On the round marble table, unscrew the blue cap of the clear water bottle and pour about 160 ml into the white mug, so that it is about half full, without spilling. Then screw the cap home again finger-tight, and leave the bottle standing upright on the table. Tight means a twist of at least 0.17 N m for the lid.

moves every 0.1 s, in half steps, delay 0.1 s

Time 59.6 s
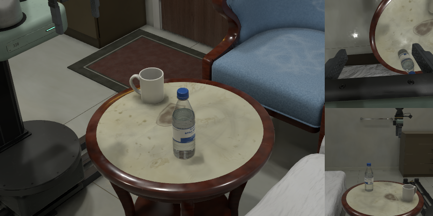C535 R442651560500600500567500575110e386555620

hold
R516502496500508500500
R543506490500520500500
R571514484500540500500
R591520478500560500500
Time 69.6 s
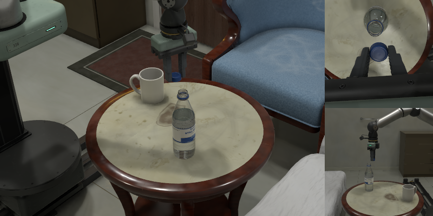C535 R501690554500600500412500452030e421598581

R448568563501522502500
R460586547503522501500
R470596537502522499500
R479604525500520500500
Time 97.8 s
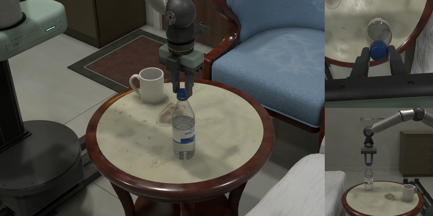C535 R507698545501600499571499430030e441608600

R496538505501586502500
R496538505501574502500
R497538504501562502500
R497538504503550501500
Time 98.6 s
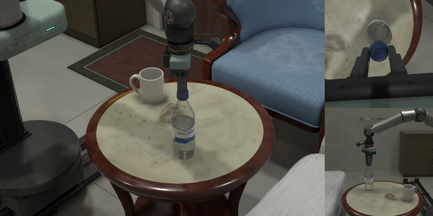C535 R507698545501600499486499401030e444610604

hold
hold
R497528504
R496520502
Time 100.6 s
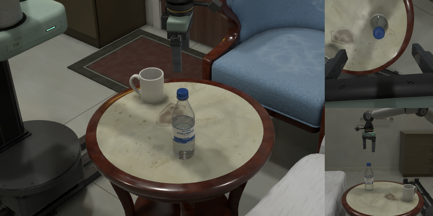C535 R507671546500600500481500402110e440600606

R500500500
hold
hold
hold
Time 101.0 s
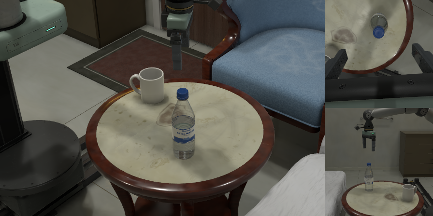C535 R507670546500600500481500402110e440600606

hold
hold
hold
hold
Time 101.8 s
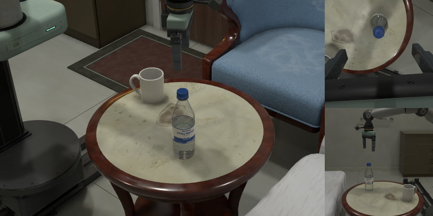C535 R507670546500600500481500402110e440600606

hold
hold
hold
hold
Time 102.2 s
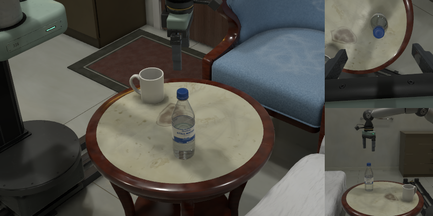C535 R507670546500600500481500402110e440600606

done
